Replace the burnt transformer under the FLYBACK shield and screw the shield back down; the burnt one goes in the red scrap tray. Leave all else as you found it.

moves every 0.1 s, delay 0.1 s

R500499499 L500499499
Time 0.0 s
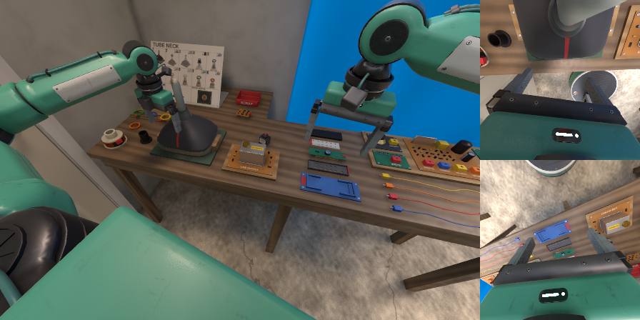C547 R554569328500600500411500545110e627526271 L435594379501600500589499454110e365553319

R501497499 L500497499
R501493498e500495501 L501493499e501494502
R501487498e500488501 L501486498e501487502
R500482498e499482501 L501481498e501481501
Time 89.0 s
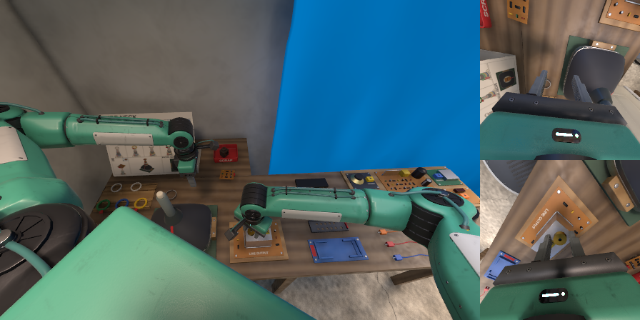C547 R510658312500600501411500546036e599585291 L458635352500600500505500400051e371558326

R500499498499440500500e496481507
R501499499500440500500
R500499499500440500500e494481507
R500499499500439499500
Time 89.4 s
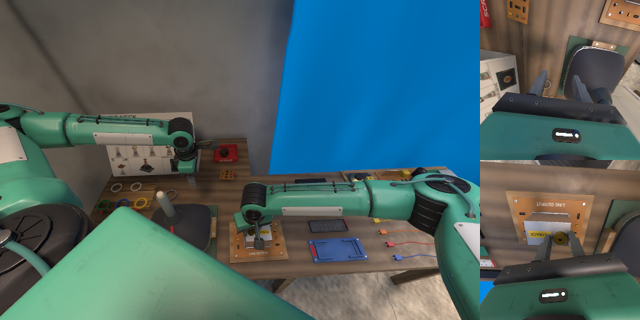C547 R510658312500600500408500461036e598577294 L458635352500600500505500400051e371558326

R500499499500440499500
R500499499500440500500e494485505
R501499498500440500500
R501498499500440500500
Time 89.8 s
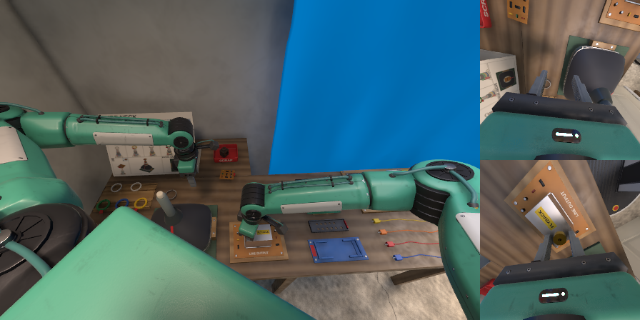C547 R510658312500600500461500408036e595570296 L458635352500600500505500400051e371558326

R501499499500439500500e493487504
R500499499500440500500
R500499499500440500500
R500499499500440499500e494490503
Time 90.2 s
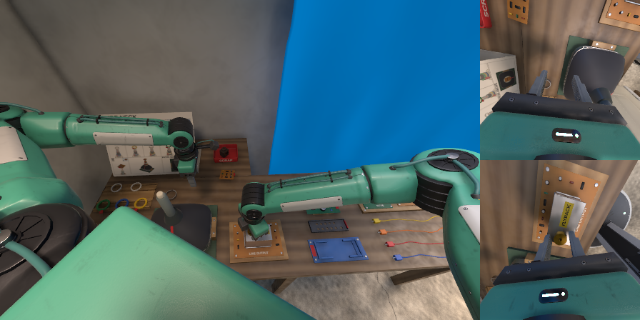C547 R510658312500600500556500417036e594564298 L458635352500600500505500400051e371558326

R500499499500440500500
R500499498500439500500e493489503
R501500498500440500500
R500499499500440500500e495491502
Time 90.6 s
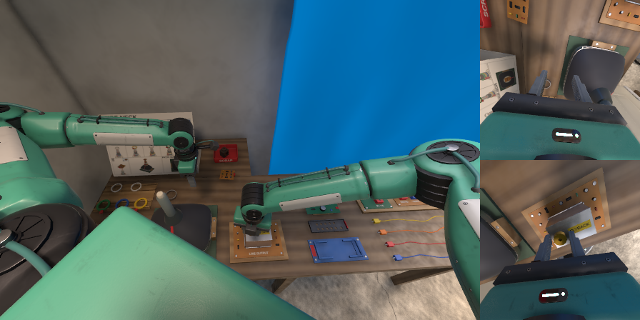C547 R510658312500600500600500492036e591559299 L458635352500600500505500400051e371558326

R501499499500440500500
R500499499500440500500e494491503
R500500499500444500464
R500499499500464500500
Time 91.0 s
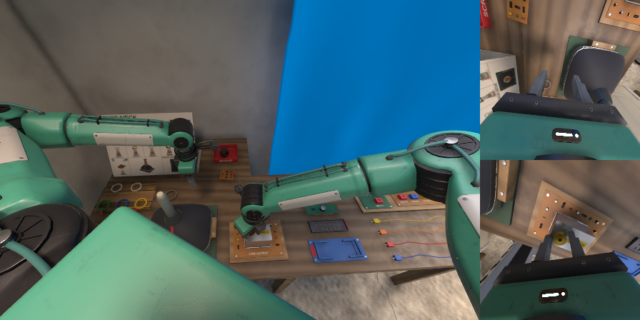C547 R510658312500600500571500571034e589555300 L458635352500600500505500400051e371558326

R501499499500486500500
hold
hold
hold
R501499499500515500500
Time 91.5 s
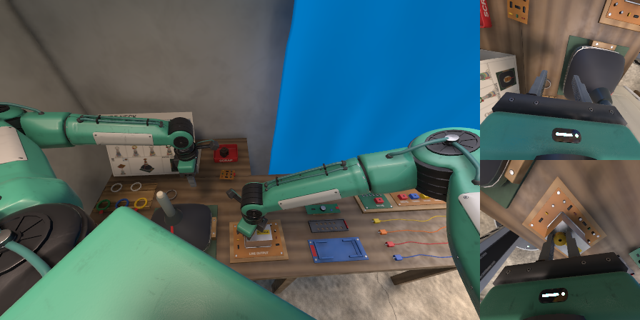C547 R510658312500600500553500585024e589554300 L458635352500600500505500400051e371558326

R501499499501531500500e501502500
R501499499501545500500
R501499498500555500500
R500499498500560500500e503509499
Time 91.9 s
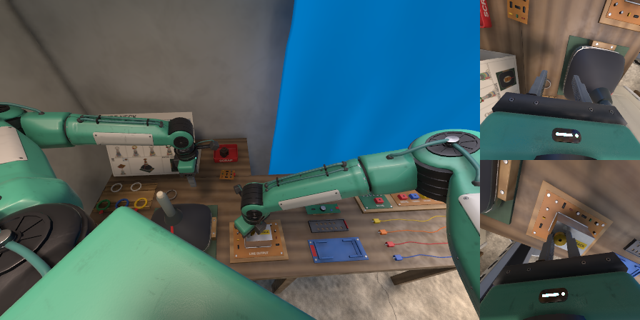C547 R510658312500600500582500557024e589556300 L458635352500600500505500400051e371558326

R500499498500561500500
R500499498500561500500
R500499498501561500500e505509498
R500499498501561500500
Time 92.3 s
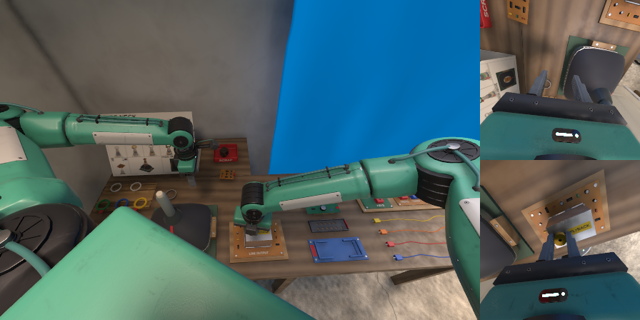C547 R510658312500600500596500473024e591559299 L458634352500600500505500400051e371558326

R500499498500561501500
R500499498500561501500e504514497
R500499499500562501500
R499499499501561500500
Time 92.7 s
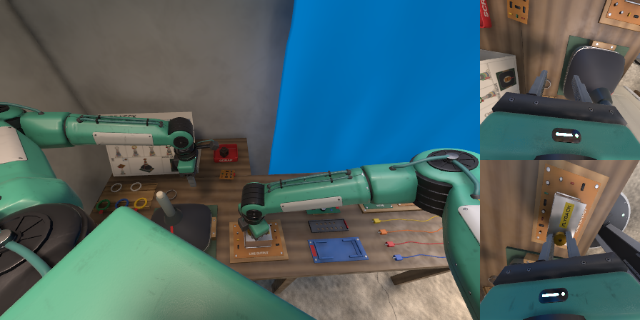C547 R510658312500600500539500408024e594564298 L458635352500600500505500400051e371558326

R499499499501561500500e504512497
R499499499501561501500
R500499499501562501500
R500499499501561501500e504517495
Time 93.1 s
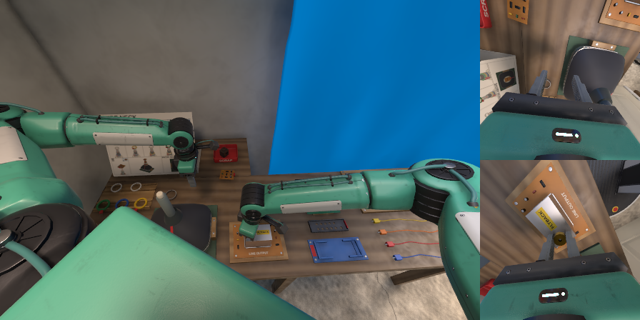C547 R510658312501600500452500412024e595570296 L458635352500600500505500400051e371558326

R500499500501561501500
R500499500501561501500
R500499500501562500500e504518494
R500499500501561500500
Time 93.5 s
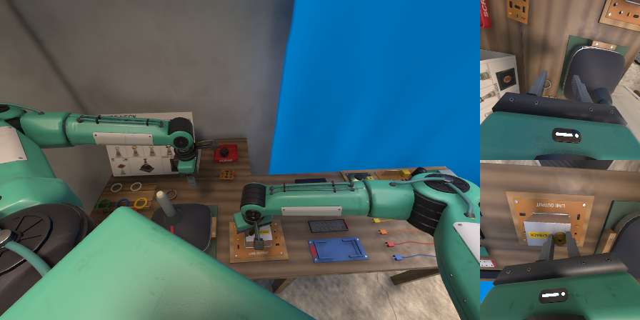C547 R510658312500600500402500482024e598578294 L458635352500600500505500400051e371558326

R501499500501561500500e503518493
R501499500501562500500
R501499500501559500500e502519492
R501499500501543500500
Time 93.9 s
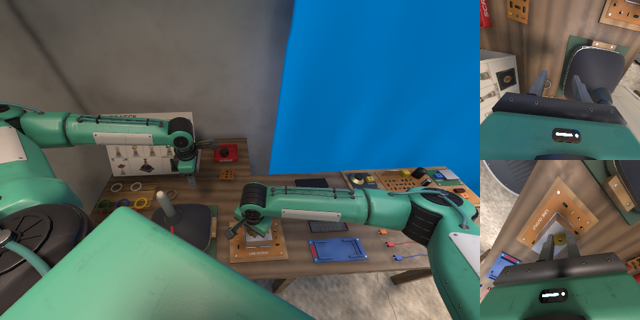C547 R510658312500600500425501566024e599586291 L458635352500600500505500400051e371558326

R501499499501524500511
R501499499501510500500
hold
hold
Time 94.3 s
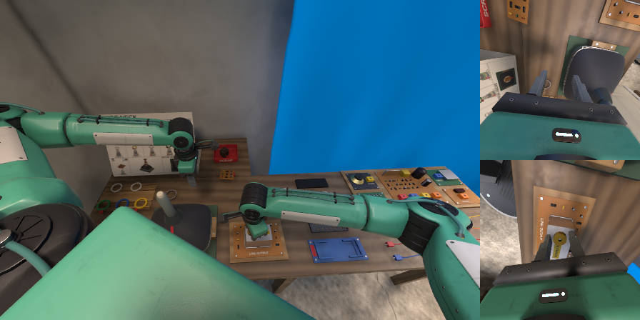C547 R510658312500600500460500591035e599591289 L458635352500600500505500400051e371558326

R501499499500496500500
R500499499500476500500e499489505
R500499499500453500500
R500499499500442500500
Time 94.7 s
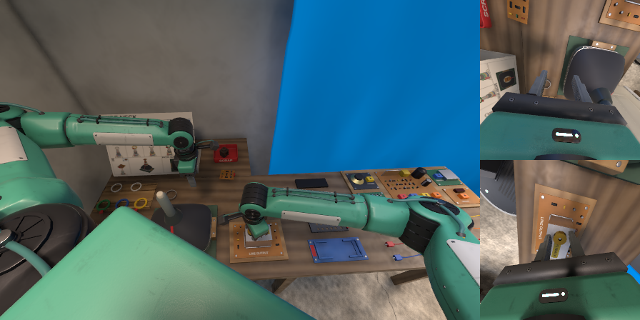C547 R510658312500600500455500589035e599589290 L458635352500600500505500400051e371558326

R500499499500440500500e498479508
R501499499500439500500
R500499498500439500500
R500499498500440500500e495481507
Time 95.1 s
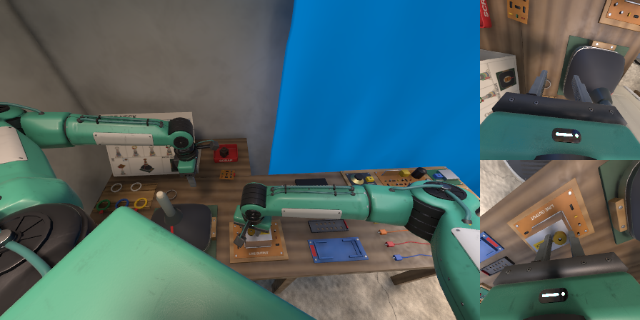C547 R510658312500600500401500515035e598580293 L458635352500600500505500400051e371558326

R500499499500440500500
R500499499500440499500
R500499498500440499500
R500499499500440500500e494484505
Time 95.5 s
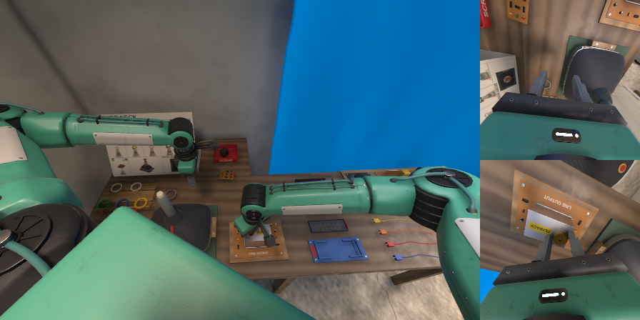C547 R510658312500600500426500433035e596573296 L458635352500600500505500400051e371558326

R501499499499440500500
R501499499500440500500
R500499499500440500500e494487504
R500499499500439500500
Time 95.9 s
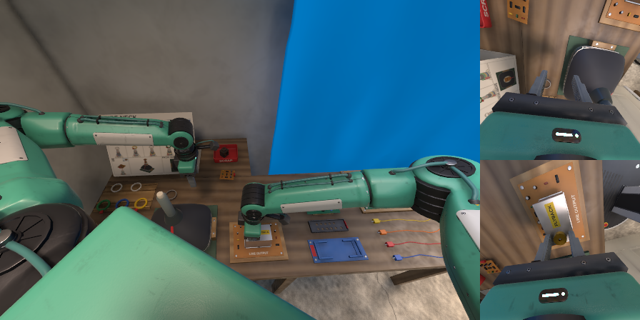C547 R510659312500600500494500400035e595567297 L458635352500600500505500400051e371558326

R500499499500439500500
R501499499500440500500e494489503
R501499499500440500500
R501499499501440500500
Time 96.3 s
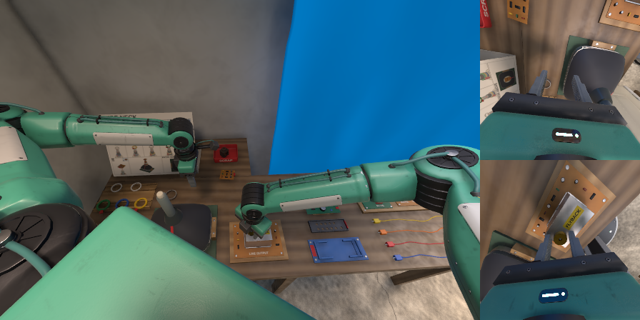C547 R510658312500600500580500440035e592561299 L458635352500600500505500400051e371558326

R499499498500440500500e492490503
R500499498500440499500
R500499499500439500500
R500499499500440500500e497493502
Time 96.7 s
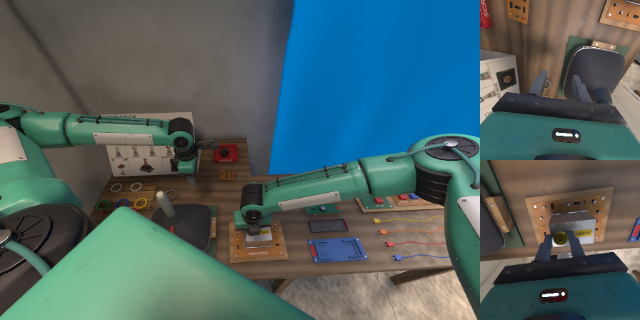C547 R510659312500600500597500524035e589557300 L458635352500600500505500400051e371558326

R501499499500444500465
R501499499500464500500
R500499499500486500500
hold
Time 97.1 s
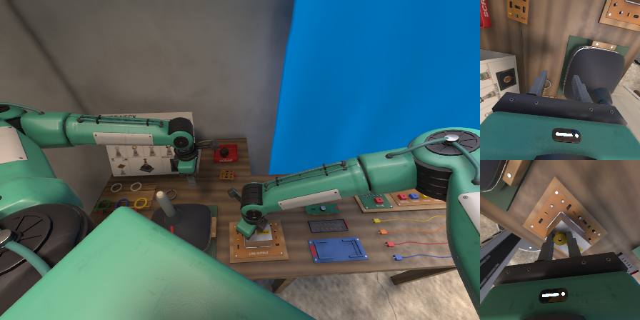C547 R510658312500600500555500583026e588554300 L458635352500600500505500400051e371558326

hold
hold
R500499499500515500500e500501500
R500499499500531500500
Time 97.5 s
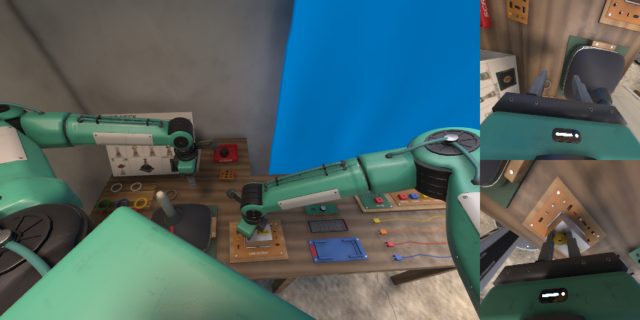C547 R510658312500600500553500585026e588554300 L458635352500600500505500400051e371558326

R500499499501545501500
R500499499501555501500e503506499
R500500499500560500500
R500500499500561500500
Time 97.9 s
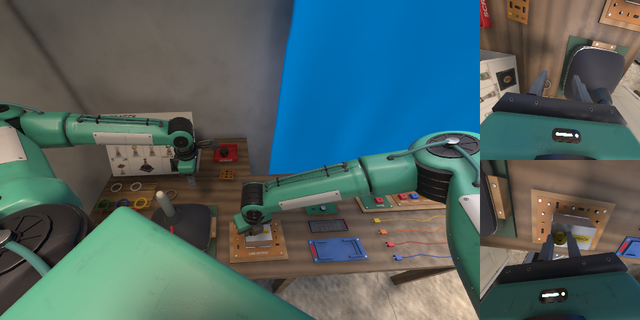C547 R510658312500600500596500528026e589556300 L458635352500600500505500400051e371558326

R500500499500562501500
R500500499501562501500e504510498
R500500499501561500500
R500500499500561500500
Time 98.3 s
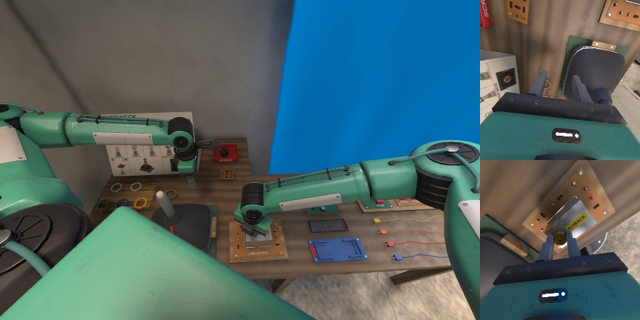C547 R510658312500600500582500443026e592560299 L458635352500600500505500400051e371559326

R500500499500561501500
R500500499501562501500e505512497
R500500499501562501500
R500500499501561500500
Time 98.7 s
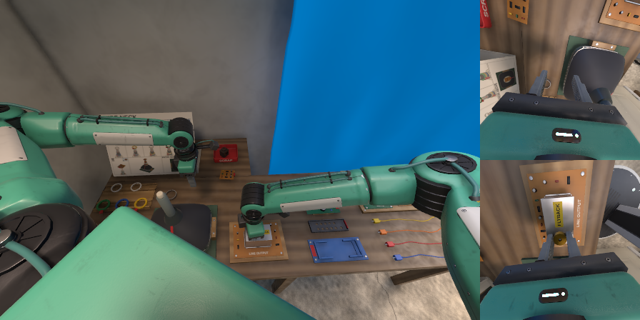C547 R510658312500600500506500400026e594565298 L458635352500600500505500400051e371558326

R500500499501561500500e504516496
R500500499501561501500
R500500499501561501500e505516495
R500500499501561500500
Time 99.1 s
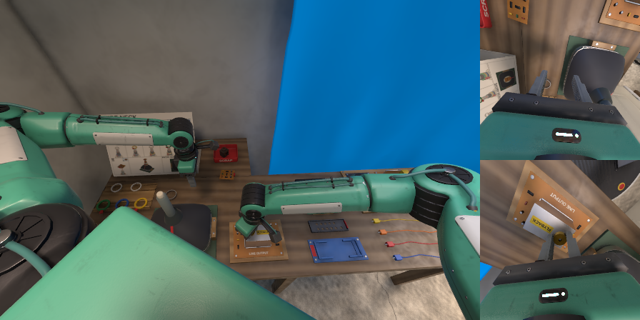C547 R510658312500600500426500433026e596572296 L458635352500600500505500400051e371558326

R500500499500562500500
R500500499501562500500e503519494
R501500499501561500500
R501500499501561501500e503518493
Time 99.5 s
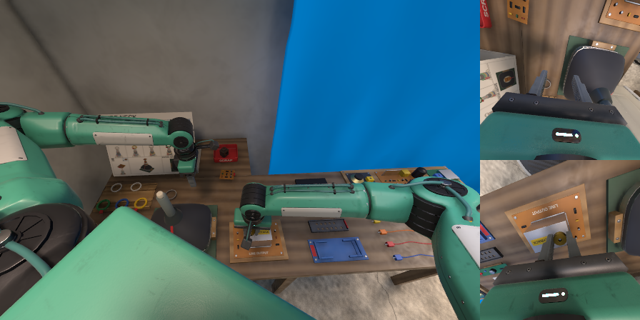C547 R510658312500600500401500516026e598579294 L458635352500600500505500400051e371558326

R501500499500561501500
R501500499500558501500
R501500499501543500500
R501500499501525500510
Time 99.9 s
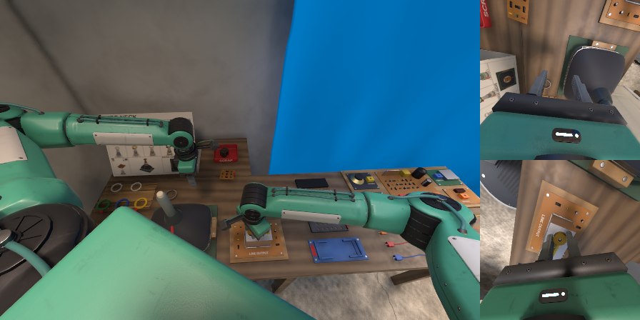C547 R510658312500600500447500585026e599588290 L458635352500600500505500400051e371558326

R501500499500511500500e500500500
hold
hold
R500499499501495500500
